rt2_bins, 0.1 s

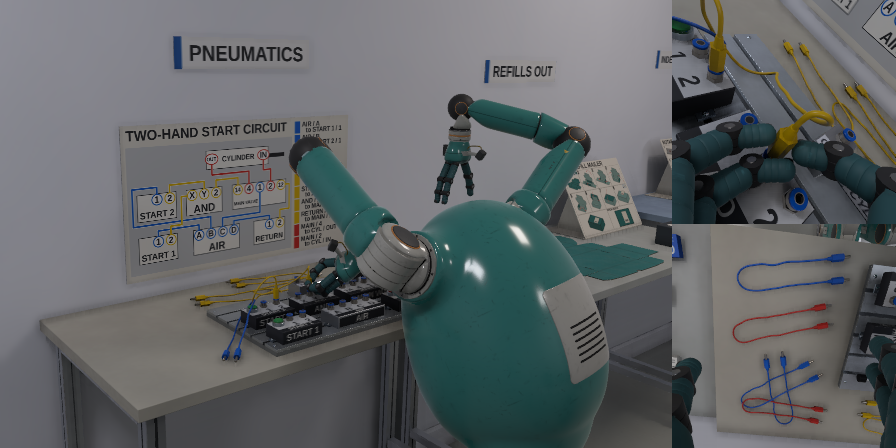R 320 -376 1109, 0 0 -100, 0 100 0, 126, tips 0 -75 146, 12 74 147, -12 74 147. L 454 62 925, 76 40 -51, 61 -71 36, 3, tips 0 14 130, 12 -14 132, -12 1 126. Base. Camera -710 1297 1489, 64 -73 -24, -75 -66 2

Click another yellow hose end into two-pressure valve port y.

0 128 128 128 128 128 128 0 128 128 128 128 128 128 128 128 128 130 129 130 128 130 128 217 128 131 128 128 125 127 128 119 130 128 128 128
